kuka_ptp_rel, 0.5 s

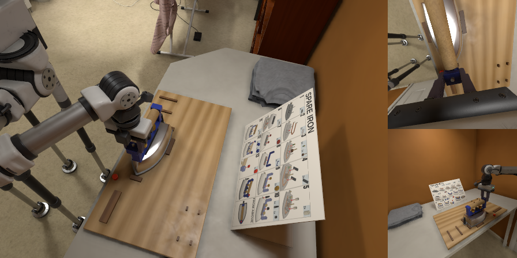R joints 79 97 -73 134 -73 96 -32, 564 -60 169, 0 0 -100, 100 -2 0, 34. Torso joints 602. Base. Camera 786 -374 752, -10 59 -80, 96 27 7

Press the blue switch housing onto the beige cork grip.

PTP_REL {A1 0.02, A2 -0.26, A3 -0.59, A4 0.16, A5 -0.57, A6 -0.26, A7 0.00}
GRIP(24.1)
